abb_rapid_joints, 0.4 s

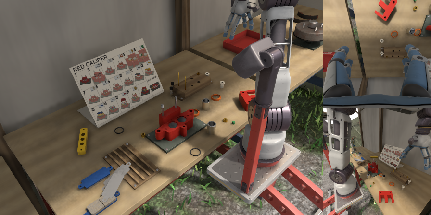R joints 38 10 93 0 78 -128, 685 -302 1147, 0 0 -100, 0 100 0, 126, tips 18 -74 147, 18 74 147, -18 74 147, -18 -74 147. Torso joints 347. Base. Camera -115 846 1752, 61 -50 -61, -66 -75 -5
MoveAbsJ [38.3,9.7,92.5,0.0,77.8,-128.3], vmax, fine, tool0;
g_MoveTo 126.1;
Set_thumb [18.4,-73.8,146.7];
Set_index [18.4,73.6,146.7];
Set_middle [-18.4,73.6,146.7];
Set_ring [-18.4,-73.6,146.7];
Set_torso [347.0];
Set_base [0.0,0.0,0.0];

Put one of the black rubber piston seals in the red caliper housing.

Set_base [0.0,-4.1,0.8];
